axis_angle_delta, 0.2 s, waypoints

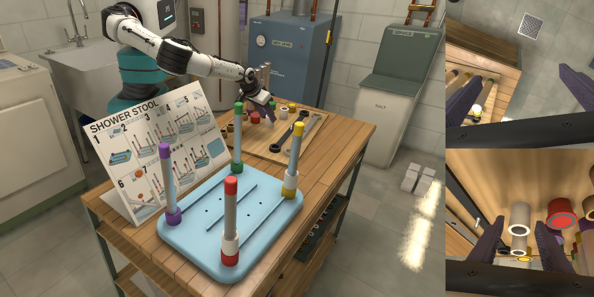R 572 -98 61, 39 42 -82, -73 68 1, 51. L 420 308 340, 0 0 -100, 0 100 0, 128. Base. Camera 552 -1199 618, -13 82 -55, 99 15 0

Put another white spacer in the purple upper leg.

right position: 1.2 1.2 -2.4; rotation: 0.06 -0.03 -1.00 0.4
left position: 0.1 0.0 0.0
base: 0.0 0.0 -0.1
